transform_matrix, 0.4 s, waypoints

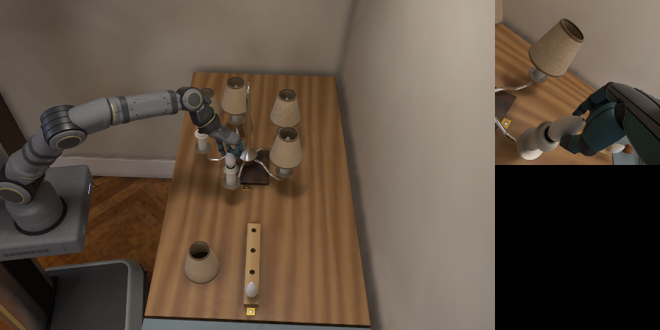R 630 48 230, 1 2 -100, 87 -49 0, 17, tips 10 19 104, 13 59 105, 5 38 59. Base. Camera 563 -802 1165, 9 65 -76, 99 -13 1
matrix: 0.486 0.874 0.012 0.630 0.873 -0.487 0.019 0.048 0.023 0.001 -1.000 0.230; gripper: 0.017; thumb: 0.010 0.019 0.104; index: 0.013 0.059 0.105; middle: 0.005 0.038 0.059
base: 0.000 0.000 0.000

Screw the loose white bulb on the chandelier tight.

matrix: 0.488 0.873 0.011 0.632 0.873 -0.488 0.010 0.048 0.014 0.004 -1.000 0.228; gripper: 0.014; thumb: 0.012 0.022 0.104; index: 0.012 0.057 0.105; middle: 0.005 0.037 0.062
